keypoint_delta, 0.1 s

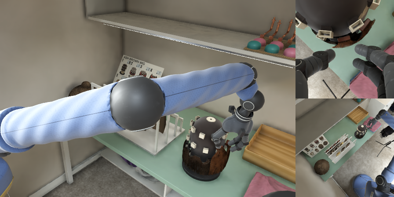R 355 608 755, -5 96 28, 100 4 6, 35, tips 0 -30 177, 15 28 178, -15 27 178. Base. Camera 850, 2 47 88, 100 -5 0

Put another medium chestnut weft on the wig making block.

R493474504497504490514499502t500496499i500505500m500505500 B500500500
